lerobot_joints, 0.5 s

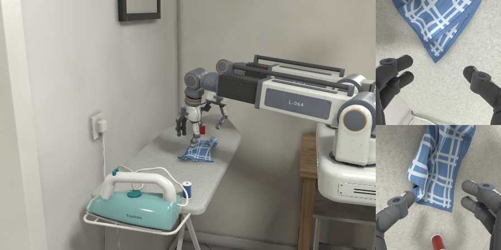R joints 17 95 80 14 -85 -37, 583 -270 979, 23 18 -96, 90 32 28, 58, tips 0 -38 145, 12 37 147, -12 37 147. L joints -17 95 123 8 -81 -26, 615 -42 983, 20 -20 -96, -70 65 -28, 63, tips 0 41 146, 12 -40 147, -12 -40 146. Torso joints 659. Camera 209 1355 1451, 27 -92 -28, -96 -28 0
{"right_j1.pos": 16.8, "right_j2.pos": 95.1, "right_j3.pos": 79.6, "right_j4.pos": 13.8, "right_j5.pos": -85.3, "right_j6.pos": -37.2, "right_grip.pos": 46, "right_thumb_x.pos": 0.0, "right_thumb_y.pos": -38.1, "right_thumb_z.pos": 145.4, "right_index_x.pos": 11.5, "right_index_y.pos": 37.1, "right_index_z.pos": 146.8, "right_middle_x.pos": -11.5, "right_middle_y.pos": 37.0, "right_middle_z.pos": 146.9, "left_j1.pos": -17.5, "left_j2.pos": 95.2, "left_j3.pos": 123.5, "left_j4.pos": 7.8, "left_j5.pos": -80.7, "left_j6.pos": -25.8, "left_grip.pos": 50, "left_thumb_x.pos": 0.0, "left_thumb_y.pos": 40.8, "left_thumb_z.pos": 145.8, "left_index_x.pos": 11.5, "left_index_y.pos": -39.6, "left_index_z.pos": 146.5, "left_middle_x.pos": -11.5, "left_middle_y.pos": -39.7, "left_middle_z.pos": 146.4, "t1.pos": 659.4}

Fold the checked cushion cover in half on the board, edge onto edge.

{"right_j1.pos": 19.1, "right_j2.pos": 94.9, "right_j3.pos": 109.9, "right_j4.pos": 17.6, "right_j5.pos": -89.3, "right_j6.pos": -61.0, "right_grip.pos": 54, "right_thumb_x.pos": 0.0, "right_thumb_y.pos": -42.7, "right_thumb_z.pos": 145.4, "right_index_x.pos": 11.5, "right_index_y.pos": 41.5, "right_index_z.pos": 146.8, "right_middle_x.pos": -11.5, "right_middle_y.pos": 41.5, "right_middle_z.pos": 146.9, "left_j1.pos": -16.8, "left_j2.pos": 95.0, "left_j3.pos": 130.7, "left_j4.pos": 12.0, "left_j5.pos": -81.7, "left_j6.pos": -41.1, "left_grip.pos": 57, "left_thumb_x.pos": 0.0, "left_thumb_y.pos": 44.2, "left_thumb_z.pos": 145.8, "left_index_x.pos": 11.5, "left_index_y.pos": -43.7, "left_index_z.pos": 146.5, "left_middle_x.pos": -11.5, "left_middle_y.pos": -43.7, "left_middle_z.pos": 146.4, "t1.pos": 659.4}
